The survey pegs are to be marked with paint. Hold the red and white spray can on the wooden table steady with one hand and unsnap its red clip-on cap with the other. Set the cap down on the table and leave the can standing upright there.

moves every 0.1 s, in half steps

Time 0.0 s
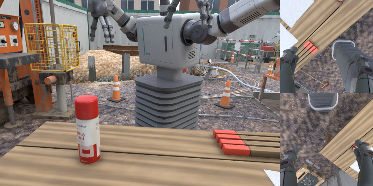C518 R454506457500600500565500424126t500425646i512574647m488574647e431442548 L531492403500600500435500576126t500575645i512426647m488426647e620458423

R499498504 L501496504t500499500i500501500m500501500
R500504498498498502500t500506500i500494500m500494500 L496500501498500502500t500494500i500506500m500506500
R502512490491494503500t500512500i500489500m500489500 L486506498497502504500t500488500i500512500m500512500
R506528479485488506500i500489500m500489500 L471514493494504509500t500488500i500512500m500512500
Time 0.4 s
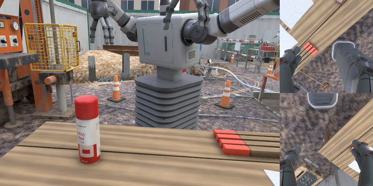C518 R455508455499600497567498426115t500433646i512565647m488565647e431443548 L529493402498600499435500576115t500567646i512435647m488435647e619458423

R506542466478484510500t500510499i500491499m500491499 L457520489492506513500t500490500i500509500m500509500
R505552456474480512500t500503501i500498501m500498501 L450526485489508514500t500492502i500507501m500507501
R506552454472480511500t500518502i500486502m500486502 L448528483489508514500t500505500i500501500m500501500
R506554454469478513500t500498500i500498500m500498500 L446528483489508516500t500502499i500501499m500501499
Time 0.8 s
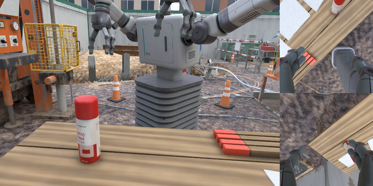C518 R455519445492597478577492437093t500445647i512556648m488556648e430445546 L518499398488599493440499580103t500562647i512442647m488442647e617458421

R506554454469478513500t500499499 L446528483489508516500t500500498i500500499m500500499
R508554455469478513500t500503500i500497500m500497500 L448530483491508519500t500490501i500507501m500507501
R506556452470480511500t500523499i500483500m500483500 L446530483491508519500t500474501i500519501m500519501
R504554452469480513500t500498499i500502499m500502499 L448530483489506516500t500500499i500499500m500499500
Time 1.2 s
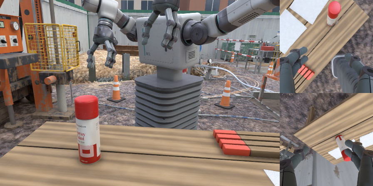C518 R456530434489590457586487451076t500454647i512547648m488547648e429449543 L507506394476596487444497583079t500547647i512452648m488452648e614458418

R504554452471480513500 L448530483489506516500t500507499
R506554452469478513500 L448530483489508516500
R504554450469478513500 L448532483489508518500t500506499
R504554450469478513500 L448532483489508518500
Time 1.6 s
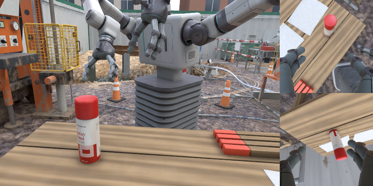C518 R457542423489577438594488468100t500441646i512558647m488558647e430453537 L496513390465592482449497586100t500559646i512442647m488442647e610458416

R504552450472480511500e509534459 L448532483489508516500
R504552450472478511500e490562462 L448532483489508516500
R505552448469478513500e469592468 L448534483489508516500
R503550446469478513500e459618479 L450536483489508516500
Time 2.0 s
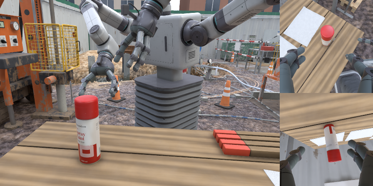C518 R459553411494563422599491486100t500440646i512558646m488558646e429463530 L485520385454586478454498589100t500559645i512442647m488442647e605459414

R503550444469480513500e458640487 L450538483489508516500
R501546445472482511500e467642492 L456538484489506516500
R499534449472484511500e480624499 L462530485491506517500
R498526461478486510500e490602498 L473528491494506513500
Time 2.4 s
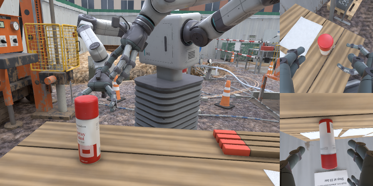C518 R459562399501547412600497500100t500440646i512558646m488558646e422489528 L475528381444579475459500591100t500559645i512442647m488442647e600460411

R498516473485490508500e498572500 L483520495495504507500
R498504486e502542498 L490508500497502504500
R501500496496498501500e502520498
Re503506496
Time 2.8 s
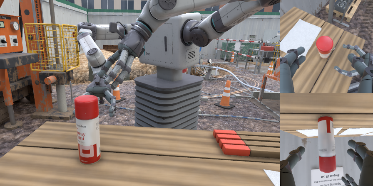C518 R459564396503543410600500504100t500440646i512558646m488558646e422499528 L473530381441577475460500592100t500559645i512442647m488442647e598461410

hold
hold
R499498504 L502498502
hold
R499494506 L501494504
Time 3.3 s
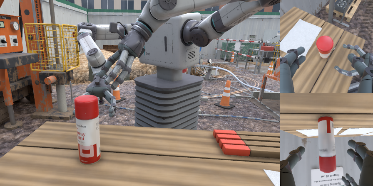C518 R459564396503543410600500503100t500440646i512558646m488558646e422499528 L473530381441577475460500592100t500559645i512442647m488442647e598461410

hold
R499494506
hold
hold
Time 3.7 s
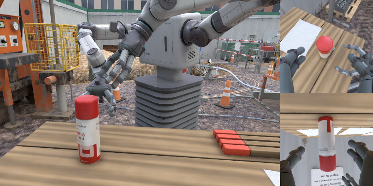C518 R459563397503543410600500503100t500440646i512558646m488558646e421499529 L474530381441577475460500592100t500559645i512442647m488442647e598461410

R502506486t500504500i500497500m500497500 L490512496t500496500i500502500m500502500
R502514466t500507500i500495500m500495500e525530472 L479528490t500493500i500505500m500505500
R503524448t500506500i500494500m500494500e537546462 L468544484t500494500
R500528439i500494500m500494500e546548457 L461550481498500502500i500505500m500505500
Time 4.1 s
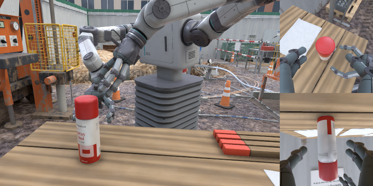C518 R459567389503543410600500503090t500446645i512553646m488553646e425504525 L469537378442577475460500592090t500554645i512446647m488446647e593461408

R503528438i500494500m500494500e555540453 L458550483i500505500m500505500
R503526444t500501500i500494500m500494500e559532451 L462548485t500499500i500505500m500505500
R504520454t500502500i500494500m500494500e556514455 L469536489t500498500i500505500m500505500
R504514466t500503500i500494500m500494500e552498458 L477528492t500497500i500505500m500505500
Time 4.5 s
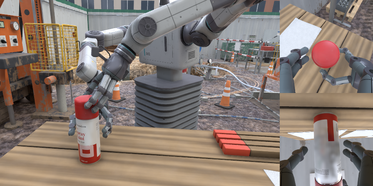C518 R459573377503543410600500504082t500448645i512546646m488546646e436510516 L461546374441577474460500592084t500552645i512452647m488452647e581462406

R502508478t500504500i500494500m500495500e545490465 L484518497t500496500i500505500m500505500
R500502488t500504500i500495500m500495500e533490475 L490510500t500496500i500505500m500505500
R500498498t500505500i500495500m500495500e521492485 L496502501t500496500i500505500m500505500
Rt500504500i500499500m500495500e510496491 Lt500496500i500505500m500505500
